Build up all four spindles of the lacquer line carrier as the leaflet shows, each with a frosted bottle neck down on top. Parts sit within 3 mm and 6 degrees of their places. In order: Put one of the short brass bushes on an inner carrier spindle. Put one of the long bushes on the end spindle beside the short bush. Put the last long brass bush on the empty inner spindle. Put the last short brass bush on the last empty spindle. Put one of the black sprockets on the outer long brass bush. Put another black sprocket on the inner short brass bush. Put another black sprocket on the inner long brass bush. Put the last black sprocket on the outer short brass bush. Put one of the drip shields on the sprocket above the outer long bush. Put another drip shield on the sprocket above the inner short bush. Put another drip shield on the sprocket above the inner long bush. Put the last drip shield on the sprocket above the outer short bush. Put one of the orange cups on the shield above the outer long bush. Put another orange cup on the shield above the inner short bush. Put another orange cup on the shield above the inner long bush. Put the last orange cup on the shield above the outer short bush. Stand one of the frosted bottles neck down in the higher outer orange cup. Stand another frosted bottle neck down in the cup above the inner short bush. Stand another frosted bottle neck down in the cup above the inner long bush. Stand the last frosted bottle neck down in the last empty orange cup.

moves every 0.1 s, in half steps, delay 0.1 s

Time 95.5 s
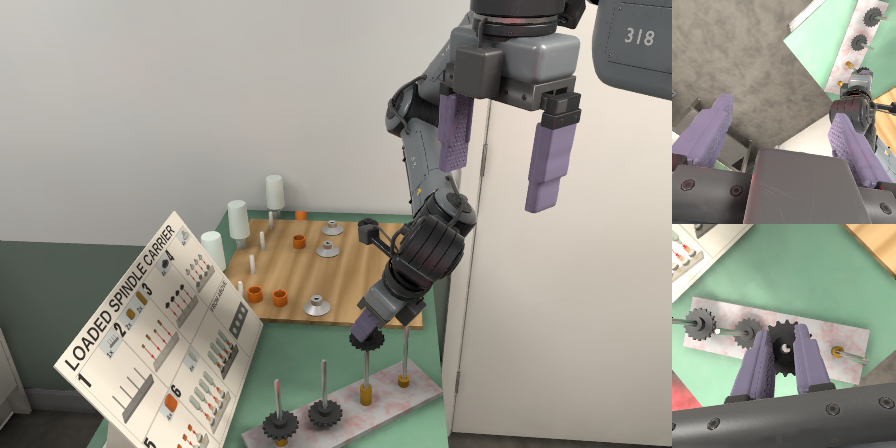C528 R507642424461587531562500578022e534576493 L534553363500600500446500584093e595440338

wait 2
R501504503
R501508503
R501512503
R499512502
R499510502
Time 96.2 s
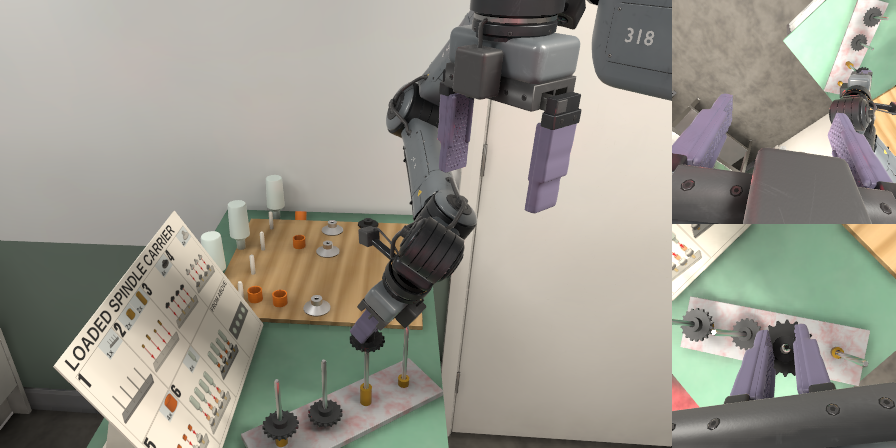C528 R508644424461587531562499578022e535577493 L534553363500600500446500584093e595440338

R500510500
R500512500
R500508500
hold
hold
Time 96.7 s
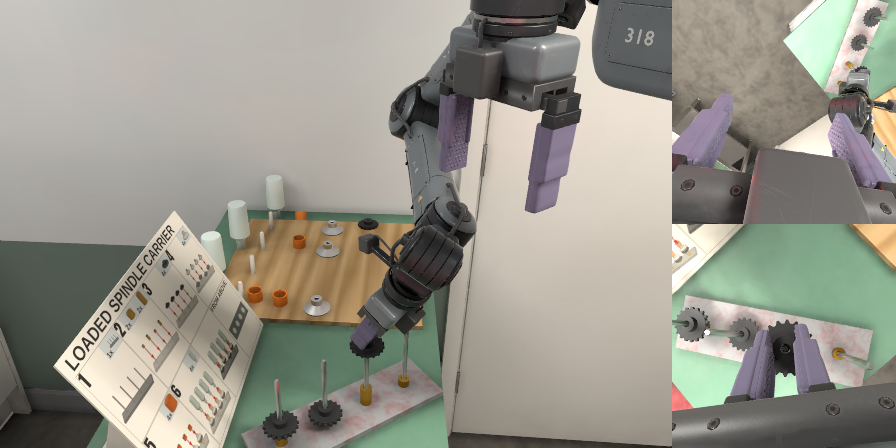C528 R508646424461587531562500578022e536577493 L533553363500600500446500584093e595440338

R500522500
R500542500
R500554500
R500558500
R500558500
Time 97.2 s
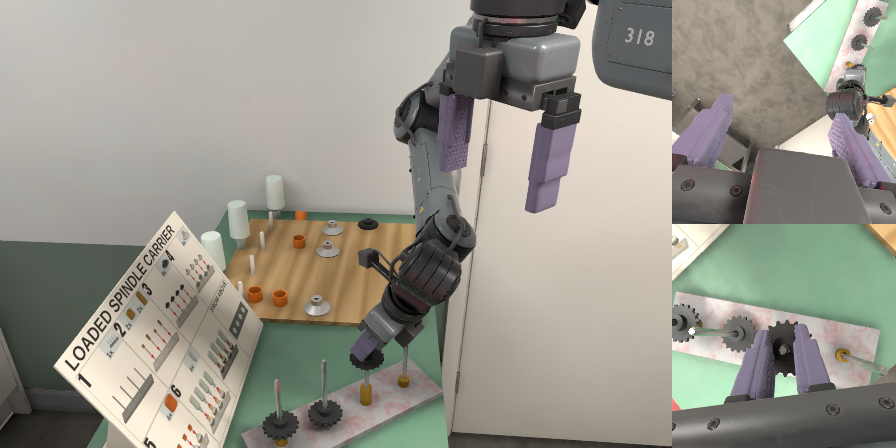C528 R507656424461587532562499578022e540581490 L534553363500600500446500584093e595440338

R500554500
R502544501
R502530501499498502517
R500514500
hold
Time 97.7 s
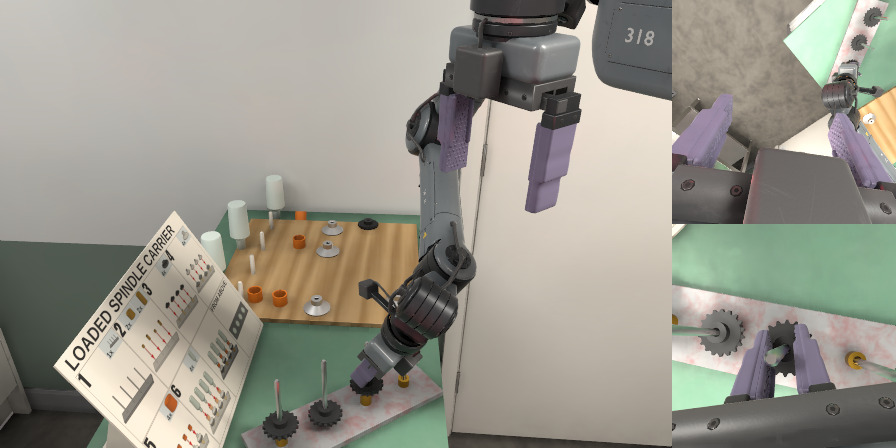C528 R508667424460586531561500579022e543583487 L534553363500600500446500584093e595440338

hold
R500500500
hold
hold
hold
R510480493
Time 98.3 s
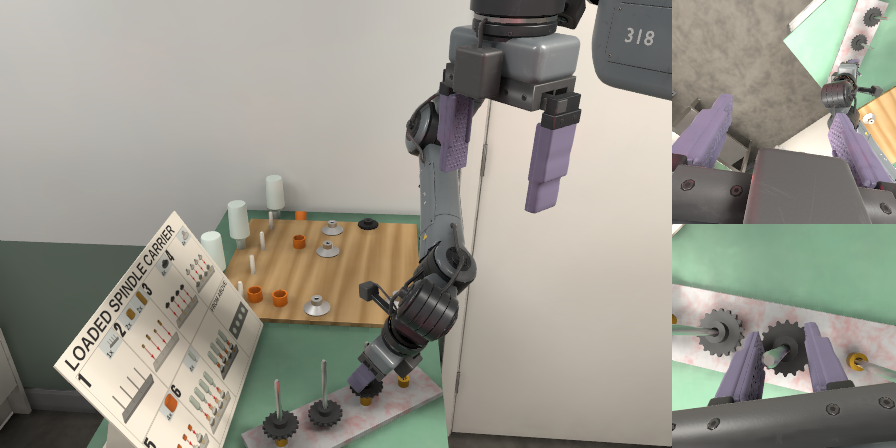C528 R508668424460586531562500579039e543583487 L534553363500600500446500584093e595440338

R517458486
R518444484
R516436488
R509432500501502498500
R503430512e475478522
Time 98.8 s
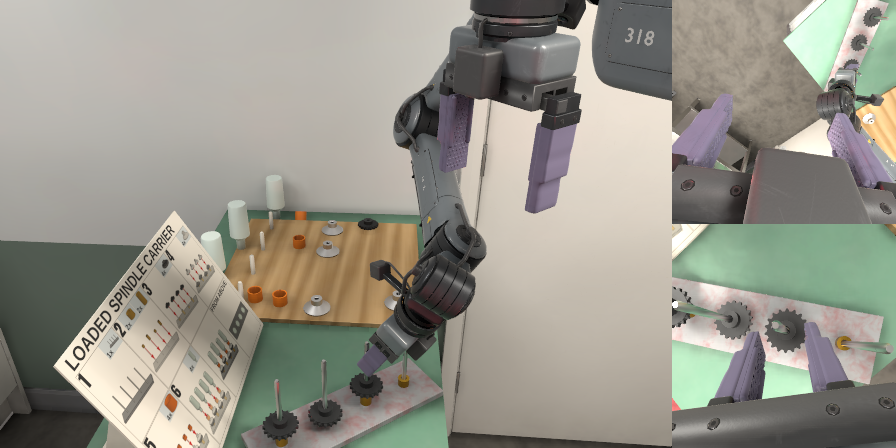C528 R512652421461587531562500579039e537579490 L534553363500600500446500584093e595440338

R501436531500506500500
R501448547500508500500
R502472555500508500500
R501496562500510500500
R502510575502512501500
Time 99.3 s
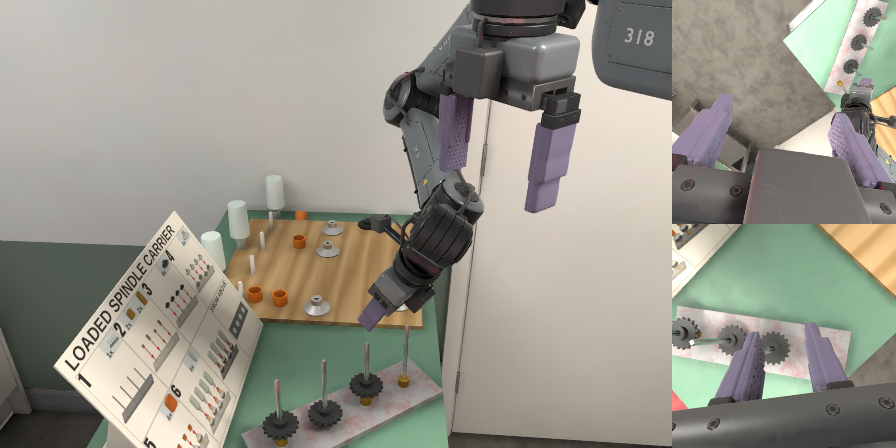C528 R512641434463587533567501574039e535572501 L534553363500600500446500584093e595440338

R504514589502514501503
R505514598500516500500
R504516605500518500500
R504518605500518500500
R505518603500516500500
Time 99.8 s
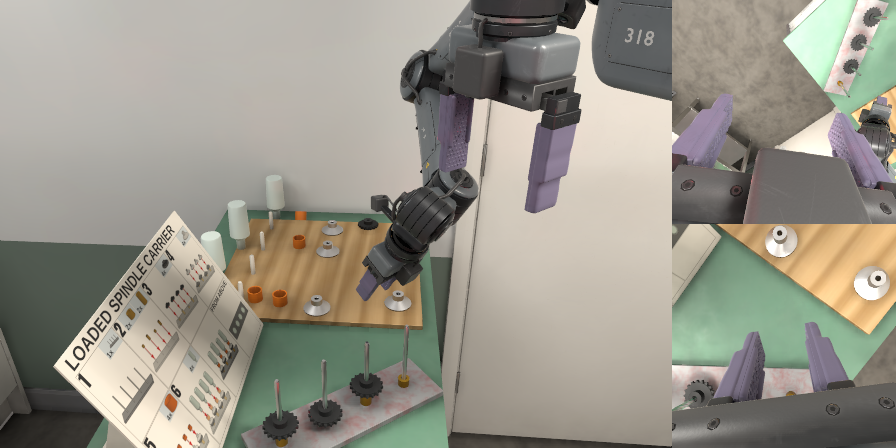C528 R513646464469587539579500562042e546566518 L533553363500600500446500584093e595440338

R505518603500516500500
R503518602502516501500
R503518602502516501500
R502518604502516501500e658528474
R506518605502516501500e656528449
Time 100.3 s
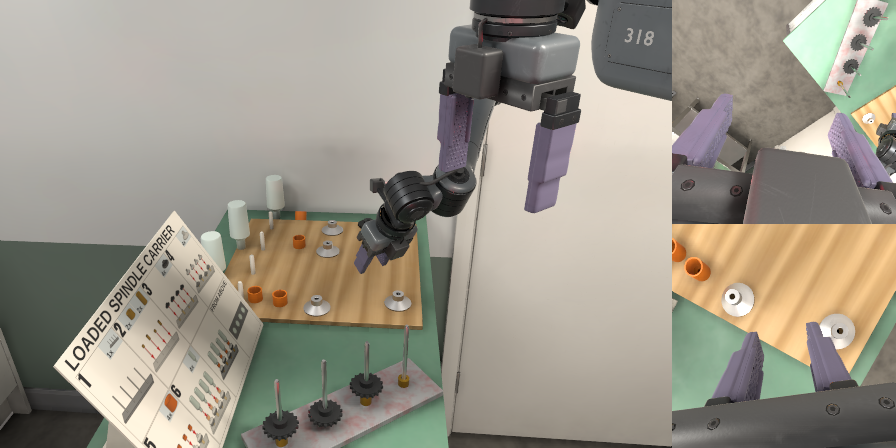C528 R514650489475587543586500550042e582569521 L533553363500600500446500584093e595440338

R506518605502516501503e631524436
R502518608501518503500e601522429
R504518605499518502500e572524427
R505518603500516500500e543524432
R504520600500516500500
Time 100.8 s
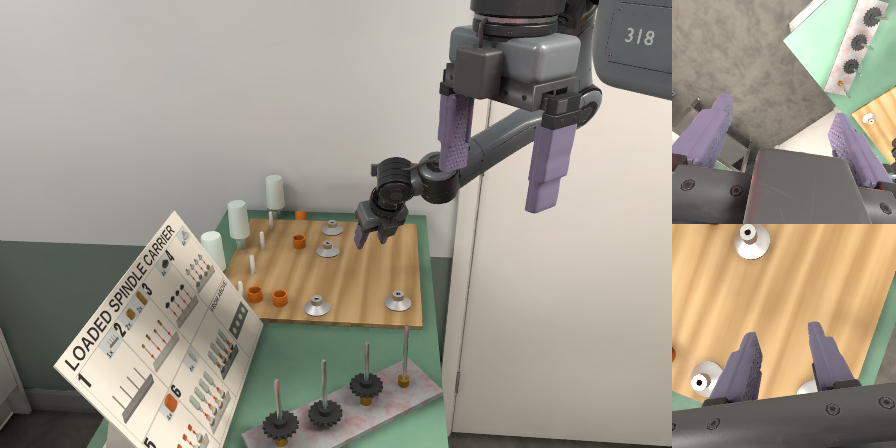C528 R515655522484587547594499534045e608576502 L534553363500600500446500584093e595440338

R504520600499516502500
R506518601499516502500
R506518599500516500500
R504518600500516500500
R503516602500518500500e456520496
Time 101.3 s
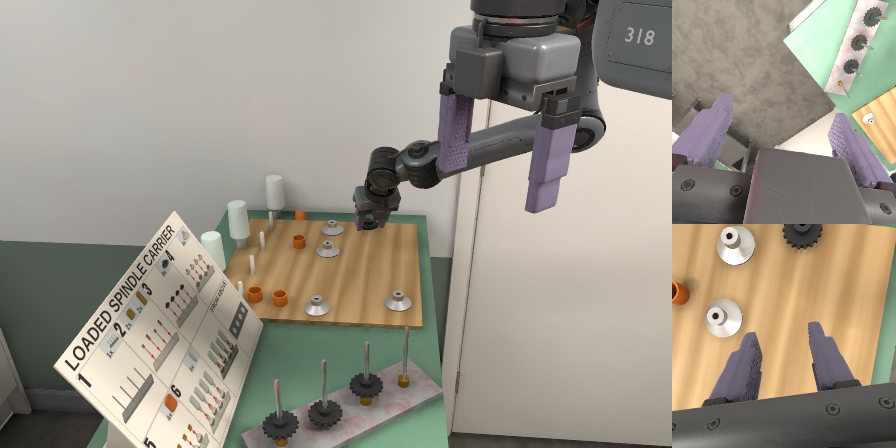C528 R517660548490587549598500521045e603581495 L534553363500600500446500584093e595440338

R503516602500518500503e450516504
R504516600500516500500e447508516
R506514601500516500500e445502526
R505514592500516500500e443498530
R502514575502516501500
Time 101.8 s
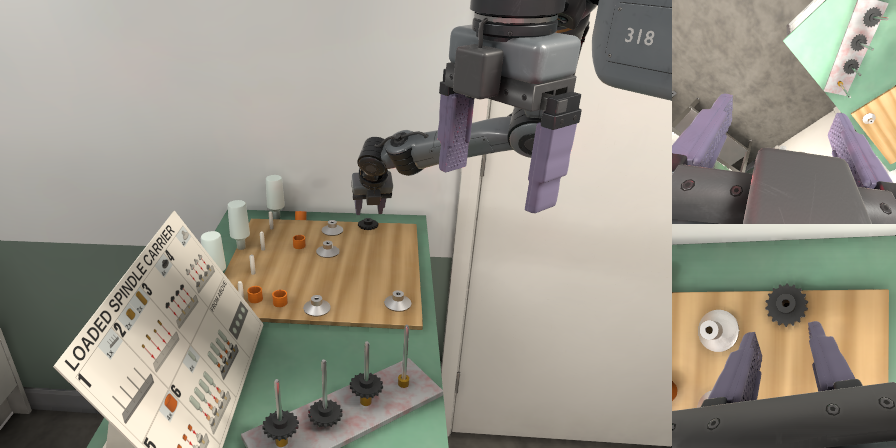C528 R518664575498587549600500505048e588584499 L534553363500600500446500584093e595440338

R501522551
R501530531
R501522513500500500500
R499506502
hold
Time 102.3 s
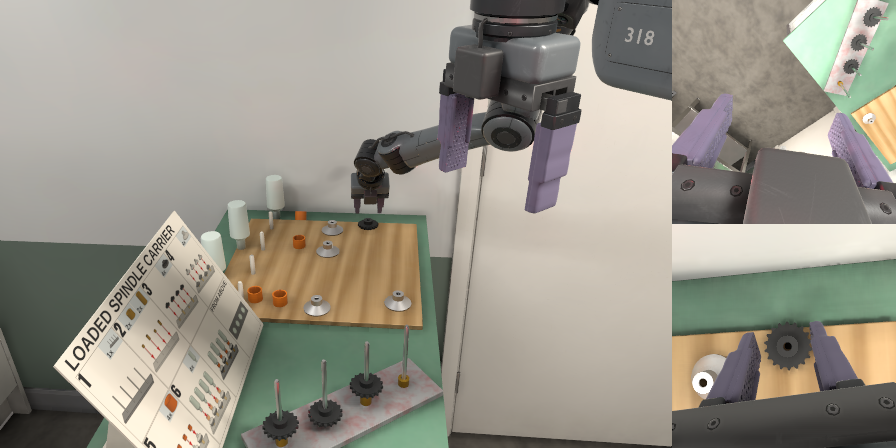C528 R518669583500587550600500500048e580582503 L533553363500600500446500584093e595440338

hold
R501516503
R500532504
R499534502
R500528500
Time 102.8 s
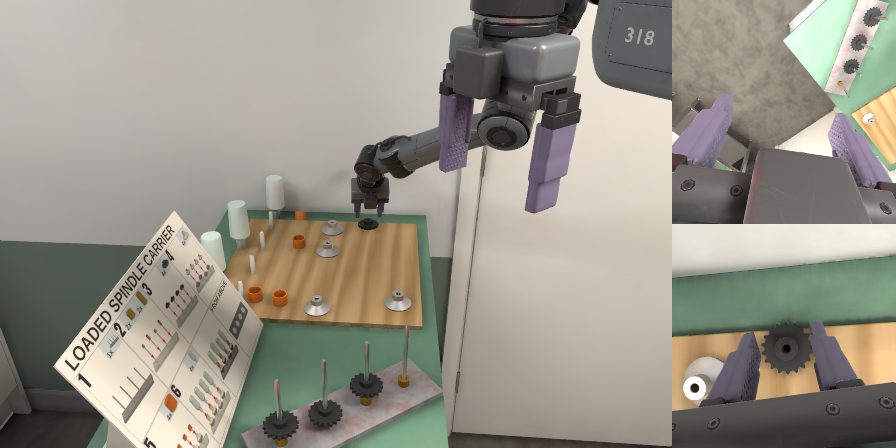C528 R518675584500587550600500500048e577582504 L533553363500600500446500584093e595440338

R500516500
R500504500
hold
R503500499500500500464
hold
